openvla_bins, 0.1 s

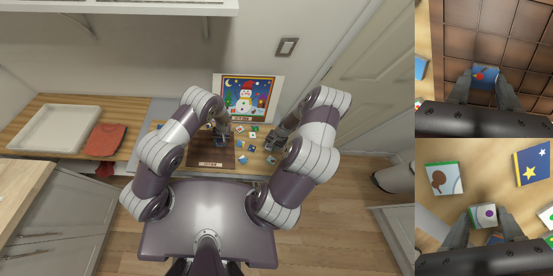R 375 52 831, 0 51 86, -82 -49 30, 53. L 75 23 836, 0 51 86, -100 -5 3, 44. Base. Camera 771, 0 -51 -86

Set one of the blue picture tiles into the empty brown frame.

128 128 127 128 128 128 103 128 128 128 128 128 128 160 128 128 128
